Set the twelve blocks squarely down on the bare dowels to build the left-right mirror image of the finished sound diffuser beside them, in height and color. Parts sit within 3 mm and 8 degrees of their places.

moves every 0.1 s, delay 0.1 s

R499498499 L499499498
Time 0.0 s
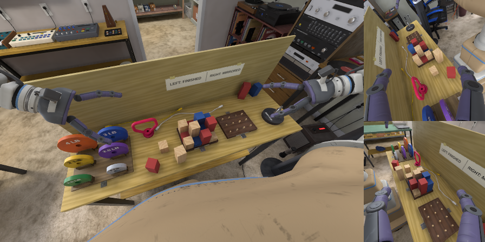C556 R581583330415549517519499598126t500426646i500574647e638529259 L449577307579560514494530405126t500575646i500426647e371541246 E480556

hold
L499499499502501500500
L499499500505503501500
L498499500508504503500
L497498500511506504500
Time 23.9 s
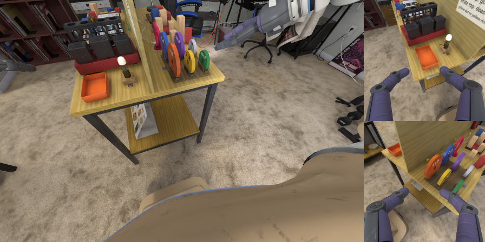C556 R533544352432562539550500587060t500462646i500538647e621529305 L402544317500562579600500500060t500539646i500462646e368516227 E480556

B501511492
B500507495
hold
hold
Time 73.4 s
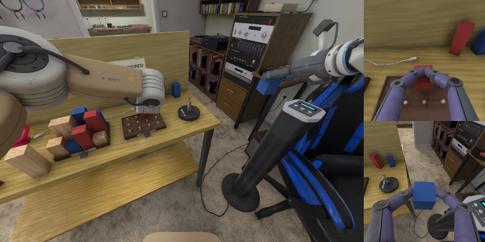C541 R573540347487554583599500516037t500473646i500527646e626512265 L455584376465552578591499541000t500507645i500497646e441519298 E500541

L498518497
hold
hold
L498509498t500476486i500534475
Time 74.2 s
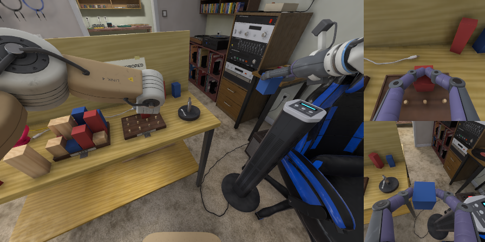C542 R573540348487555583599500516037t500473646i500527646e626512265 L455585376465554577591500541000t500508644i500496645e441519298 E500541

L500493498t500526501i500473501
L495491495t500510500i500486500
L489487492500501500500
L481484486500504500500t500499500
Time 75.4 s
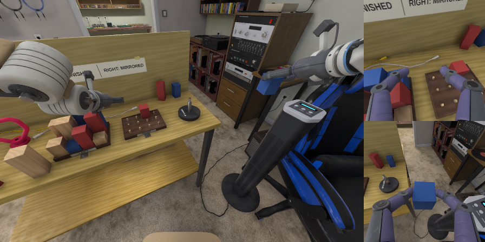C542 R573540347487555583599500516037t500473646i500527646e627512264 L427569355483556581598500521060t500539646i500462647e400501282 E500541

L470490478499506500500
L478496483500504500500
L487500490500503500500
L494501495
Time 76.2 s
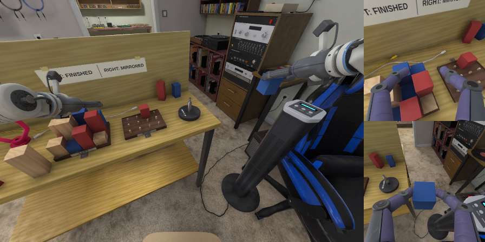C542 R573540347487555583599500516037t500473646i500527646e627512265 L415566346490557582599500512060t500539646i500462647e377507266 E500541

B499504502
B498511506
B496520510
B493528515
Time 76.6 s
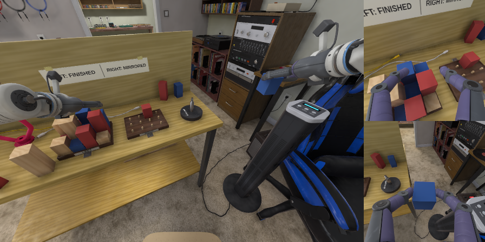C542 R573541347487555583599500516037t500473646i500527646e627512264 L415566346490557582599501512060t500539646i500462647e378507267 E500541

B492535519
B490542522
B488548525
B487554529
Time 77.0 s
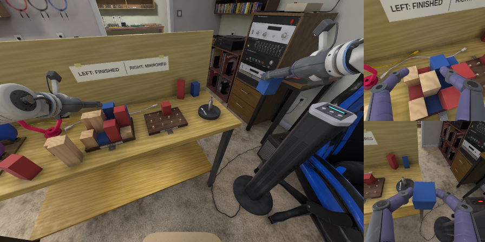C542 R573540347487555583599500516037t500473646i500527646e627512265 L415566346490557582599500512060t500539646i500462647e377507266 E500541

B486557531
B485560533
B484566535
B484567536
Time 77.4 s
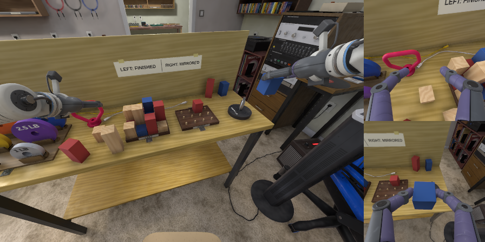C542 R573541347487555583599500516037t500473646i500527646e631512263 L415566346490557582599500512060t500539646i500462647e381507268 E500541

B483567536
B483567536
B484566535
B484563534
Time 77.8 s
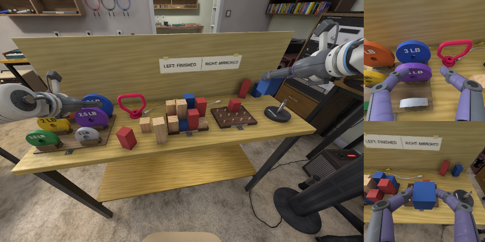C542 R573540347487555583599500516037t500473646i500527646e627512264 L415566346490557582599500512060t500539646i500462647e378507266 E500541

B485559531
B486556530
B488550527
B489545524
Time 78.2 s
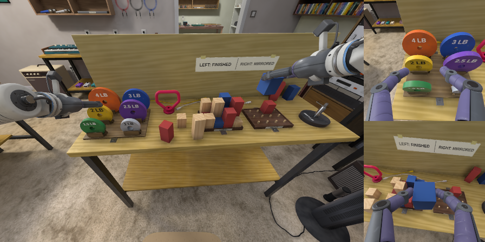C542 R573540347487555583599500516037t500473646i500527646e631512264 L415566346490557582599500512060t500539646i500462647e381507268 E500541

B492537519
B493530516
B495522512
B497515508
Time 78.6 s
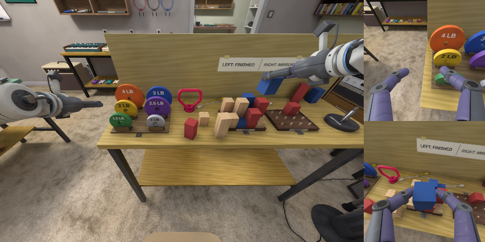C542 R573540347487555583599500515037t500473646i500527646e629512264 L416567346490557582599500512060t500539646i500462647e380507267 E500541

hold
hold
hold
hold
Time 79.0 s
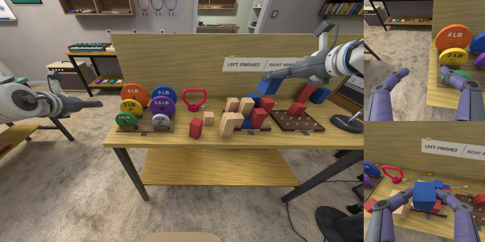C542 R573540347487555583599500515037t500473646i500527646e627512265 L415566346490557582599500512060t500539646i500462647e378507266 E500541

hold
hold
hold
hold
R508502501
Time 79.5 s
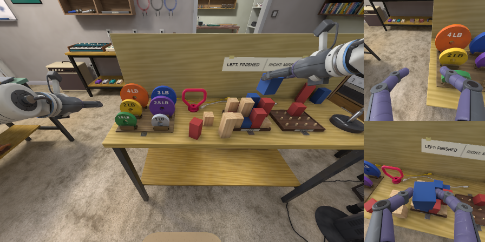C542 R573540347487555583599500516037t500473646i500527646e627512265 L415566346490557582599500512060t500539646i500462647e378507266 E500541

R517507504500501500500e508506492
R528512508500503500500e512511489
R536515511500503500500e514518488
R541519512500503500500
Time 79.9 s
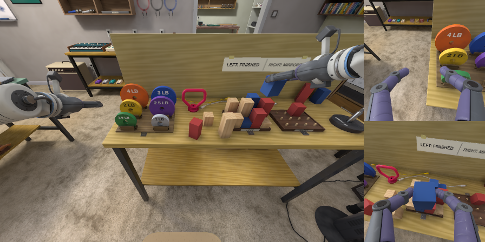C542 R580544350489555583599500514037t500473646i500527646e630515262 L415567346490557582599500512060t500539646i500462647e378507266 E500541

R544519513501503500500
R546520513501504500500
R545520513500504500500
R544520513500504500500
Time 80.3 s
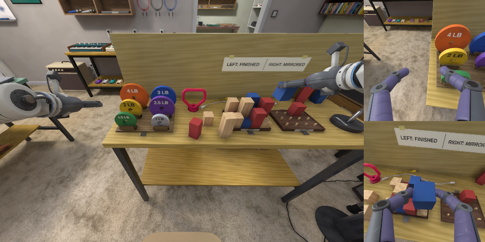C542 R599552356492555583600500509037t500473646i500527646e636525256 L415566346490557582599500512060t500539646i500462647e377507266 E500541

R544520513501504500500
R544520514501504500500
R543520513500503500500
R539519512500503500500
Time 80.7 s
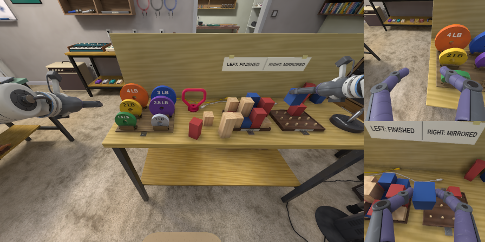C542 R619562362497555584600500503037t500473646i500527646e639532252 L415566346490557582599500512060t500539646i500462647e377507266 E500541

R533518510501503500500
R523516507501502499500
R514512504501502499500
R506506501
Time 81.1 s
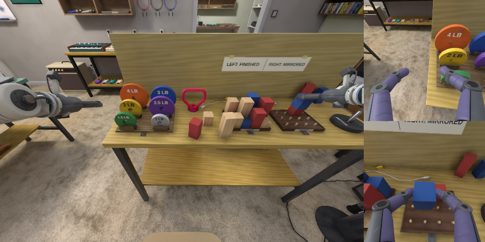C542 R633570367500555584600501500037t500473646i500527646e639535253 L415566346490557582599500512060t500539646i500462647e377507266 E500541

hold
R499498499500500500500
R498497499
R498498499t500511497i500483495
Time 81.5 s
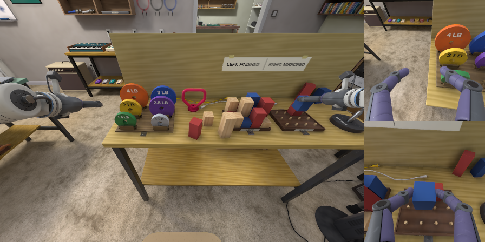C542 R636573368501555584600500499037t500473646i500527646e639535253 L415566346490557582599500512060t500539646i500462647e377507266 E500541

R497501498499500500500t500520494i500471489
R496505498t500526490i500462482e498496504
R496511499499500500500
R498517499t500526490i500463483
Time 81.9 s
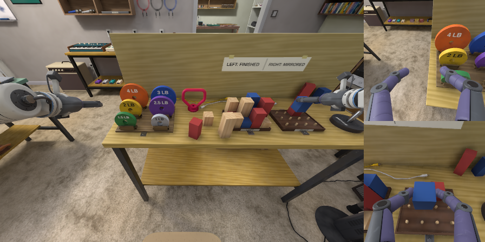C542 R635575368501556583600500499036t500474646i500526646e639535253 L415566346490557582599500512060t500539646i500462647e377507266 E500541

R499521499t500525491i500464484
R499520499t500524491i500465485
R499516499
R499511499t500523491i500466485
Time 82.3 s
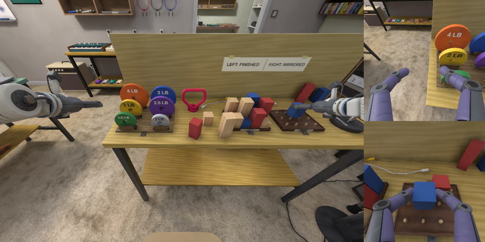C542 R635584368501556583600500499036t500474646i500526646e639537254 L415566346490557582599500512060t500539646i500462647e377507266 E500541

R499508498
R500506498t500523492i500466486
R500506498
hold
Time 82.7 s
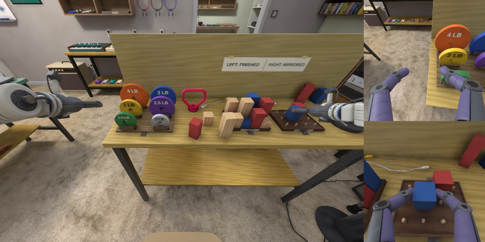C542 R635587368501555583600500499036t500474645i500526646e639539254 L415566346490557582599500512060t500539646i500462647e377507266 E500541

hold
R499502499t500518494i500473490
R499500499t500506499i500490498
R498498499t500499500i500501500
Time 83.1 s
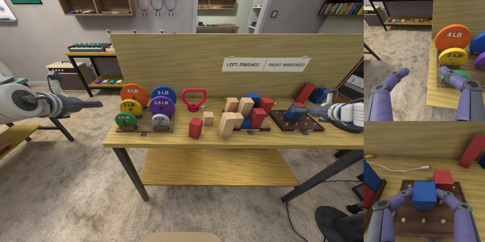C541 R635587368501555583600500499036t500474645i500526646e639539255 L415566347490557582599500512060t500539646i500462647e378507267 E500541

R498497499t500497500i500503500
R498493499t500496500i500503500
R498488499
R499487498501500500500
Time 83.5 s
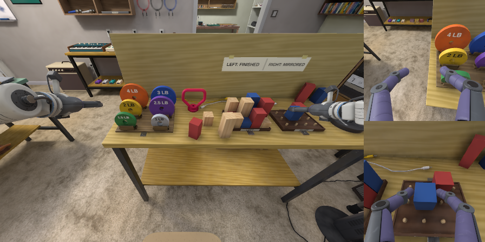C542 R634586368501556583600500499044t500470646i500531646e639538254 L415566346490557582599500512060t500539646i500462647e377507266 E500541

R499488498
hold
R499496499t500499500i500501500
hold
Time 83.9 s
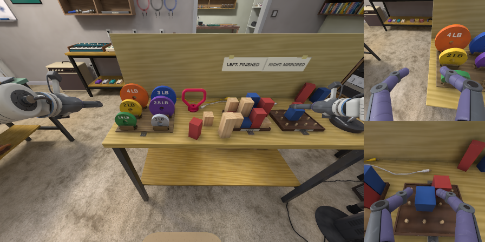C542 R634583368501555583600500499046t500469646i500531646e639537254 L415566346490557582599500512060t500539646i500462647e377507266 E500541

Rt500499500
Rt500504500i500495500
Ri500495500
Rt500504500
Rt500504500i500495500
Rt500504500i500495500
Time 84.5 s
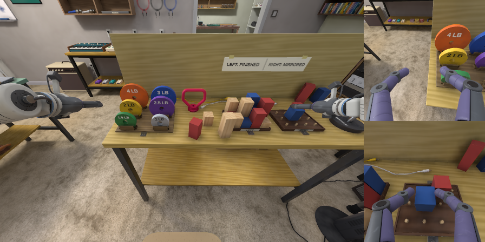C542 R634582368501555583600500499038t500472646i500527646e639537254 L415566346490557582599500512060t500539646i500462647e377507266 E500541

Rt500504500
Rt500504500i500495500
Rt500504500i500495500
Rt500504500
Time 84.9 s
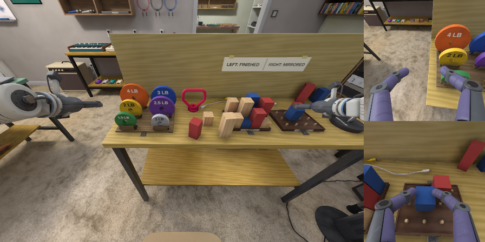C542 R634583368501555583600500499029t500477646i500522646e639537254 L415566346490557582599500512060t500539646i500462647e377507266 E500541

Rt500504500i500495500
Rt500504500i500495500
Rt500504500
Rt500504500i500495500
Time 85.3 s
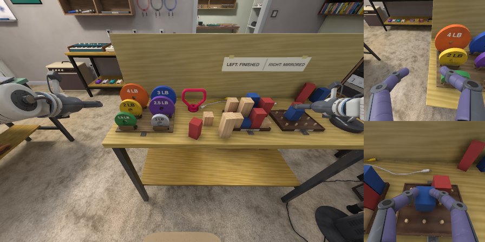C542 R634583368501555583600500499019t500482646i500518646e639537254 L415566346490557582599500512060t500539646i500462647e377507266 E500541

Rt500504500i500495500
Rt500504500i500495500
Rt500504500i500495500
Rt500504500i500495500
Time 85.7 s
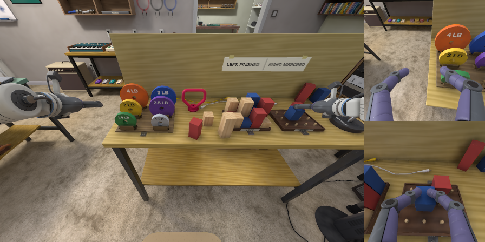C542 R634583368501555583600500499008t500487646i500511647e639537254 L415566346490557582599500512060t500539646i500462647e377507266 E500541

Rt500504500i500495500
Rt500504500i500495500
Rt500504500i500497500
R500499499t500503499i500494498
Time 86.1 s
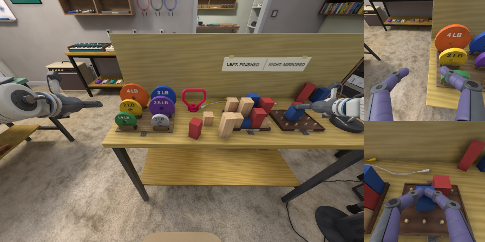C542 R634583368501555583600500499000t500492646i500506647e639537254 L415566346490557582599500512060t500539646i500462647e377507266 E500541

R501502499501500500500t500506498i500490496
R502506499t500504498i500493497
R502510498
R502514497t500513494i500481490
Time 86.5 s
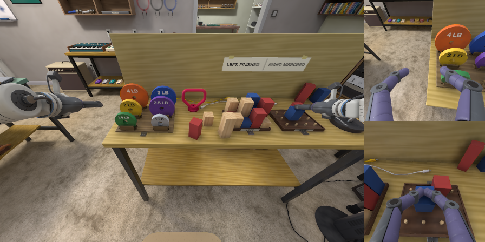C542 R635583368501554584600500499000t500493646i500505647e639538253 L415566346490557582599500512060t500539646i500462647e377507266 E500541

R503519496t500522488i500469480
R503523496t500526484i500464474
R503525495
R504525495
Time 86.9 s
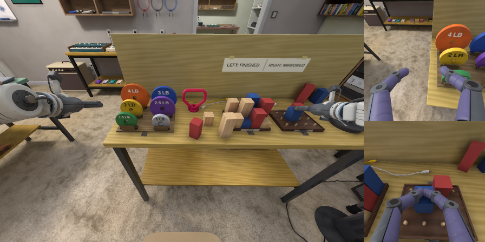C541 R635584369500552586600501499000t500493646i500503646e640539254 L415567347490557582599500512060t500539646i500462647e378507267 E500541

R504524495
hold
R501500501500500500500
hold
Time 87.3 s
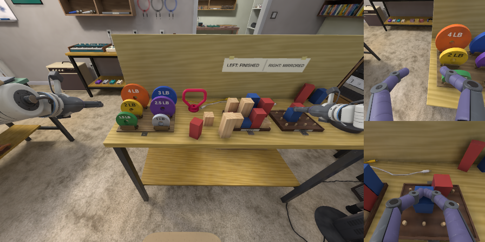C541 R635586369501550586600501499000t500493645i500503645e640540254 L416567347490557582599500512060t500539646i500462647e379507268 E500541

R501500501
L499498497
hold
R500501497
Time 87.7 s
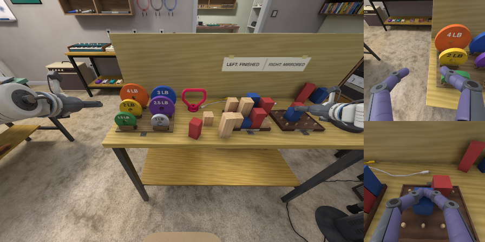C542 R635585369500550587600501499000t500494645i500503646e639540253 L415566347490557582599500512060t500539646i500462647e377507266 E500541

R500503497498500500500
R501505497
R502508496498500499500
R502510496497500499500
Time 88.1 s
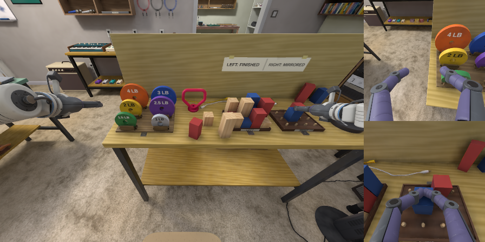C542 R635585369500551586600501499000t500494645i500503646e640540253 L415566346490557582599500512060t500539646i500462647e378507266 E500541

R503512495496500499500
R503514495
R504517494495500499500
R505519494
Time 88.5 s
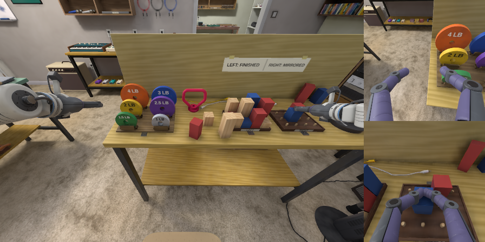C541 R636585369501551586600501499000t500494645i500503646e640540254 L415567347490557582599500512060t500539646i500462647e378507267 E500541

R505521494494500499500
R505522494
hold
hold
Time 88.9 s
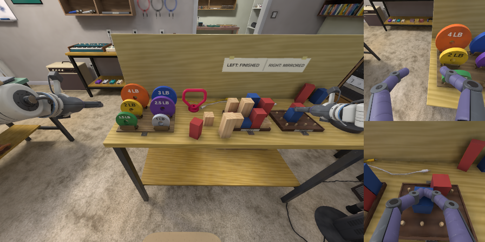C541 R636586369500551586600501499000t500494645i500503646e640540254 L416567347490557582599500512060t500539646i500462647e379507268 E500541

R503514495t500522487i500468478 L505490499500502500500
R501507496t500505495i500488491 L508481499499505500500
R500503496t500482501i500519500 L511472498499508500500
R499500496t500469501i500531501 L512468497499509500500
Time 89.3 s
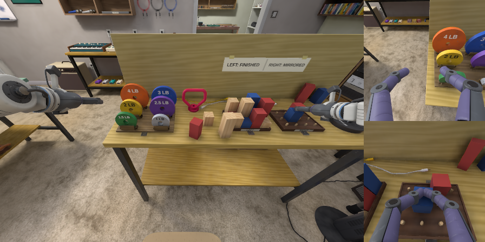C542 R636586369501554584600501499000t500492644i500504645e640539254 L417562347494558581600500507060t500539646i500462647e377506265 E500541

R498497497t500467502i500533502 L510471496499508500500
R497494498t500470500i500525501 L506479497499506500500
R495486499t500489500i500512500 L503489498
R491480496500499500500t500500501i500504500
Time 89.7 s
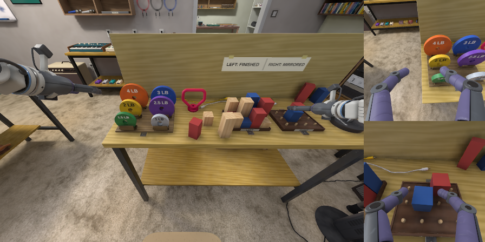C542 R635584368501556583600500499063t500457645i500536646e639538254 L421551346503559581600500496060t500539646i500462647e375505260 E500541

R480476492500496500500t500505501
R468473488499494500500
R459475485499493500500t500502500
R453479484499492500500
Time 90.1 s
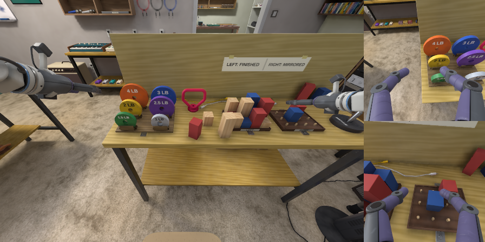C542 R625574364496556583600500505062t500460646i500538646e640536252 L421551345503559581600500496060t500539646i500462647e375505259 E500541

R451481483499492500500t500501500
R452482483499491500500e497490505
R451482483499491500500e496488507
R451483483499491500500e495488509
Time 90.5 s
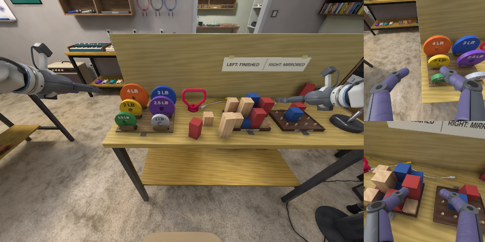C542 R606567358487556582599500516061t500461646i500538646e639533252 L421551345503559581600500496060t500539646i500462647e375505260 E500541

R451483483499491500500
R451482483499491500500
R451482483499492500500
R452483483499492501500
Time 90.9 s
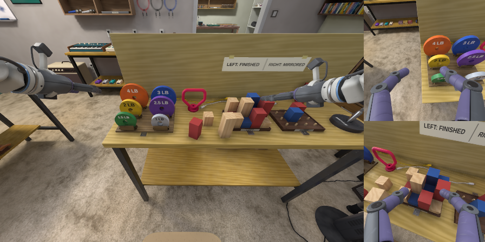C542 R582559350476557578595499530061t500461646i500538646e637527256 L421551345503559581600500497060t500539646i500462647e375505260 E500541

R456483484500492501500
R460485485500492500500
R469489488499494500500e489485511
R479492492499496500500e491488508
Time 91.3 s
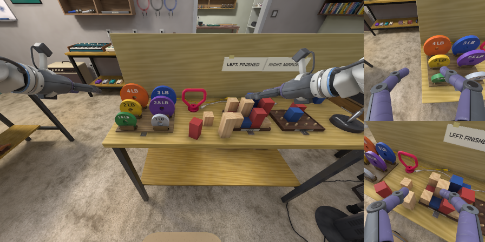C542 R565553344468558575592500539061t500461646i500538646e632521263 L421551345503559581600500497060t500539646i500462647e375504260 E500541

R489495495e496494504 L500499499
hold
hold
hold
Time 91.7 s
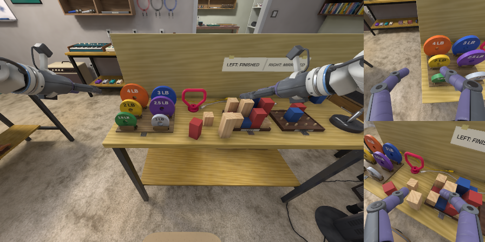C542 R559552342465558574591500543061t500461646i500538646e630517264 L421551346503559581600500496060t500539646i500462647e375505260 E500541

hold
hold
B500502499
B499505496
R499498499 B499510493
